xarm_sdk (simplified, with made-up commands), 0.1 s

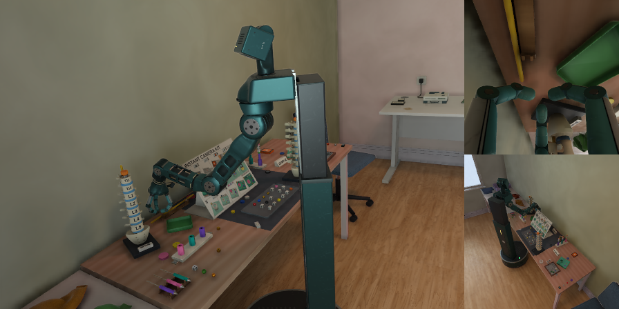R 601 -153 65, 13 23 -97, -53 84 12, 24, tips 0 -20 137, 18 10 136, -17 10 136. Base. Camera -18 1266 841, 15 -93 -33, -99 -12 -12
arm.set_servo_cartesian([601.3, -153.5, 64.8, 172.6, 13.2, -149.3])
arm.set_gripper_position(138)
arm.move_thumb(0.0, -20.5, 136.7)
arm.move_index(17.6, 10.2, 136.4)
arm.move_middle(-17.5, 10.1, 136.3)
base.move(0.0, 0.0, 0.0)

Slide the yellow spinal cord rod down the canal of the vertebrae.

arm.set_servo_cartesian([603.8, -153.1, 62.4, 175.3, 9.8, -139.8])
arm.set_gripper_position(141)
arm.move_thumb(0.0, -20.6, 136.9)
arm.move_index(17.7, 10.6, 136.5)
arm.move_middle(-18.0, 9.8, 136.4)
base.move(-0.2, 0.0, 0.0)
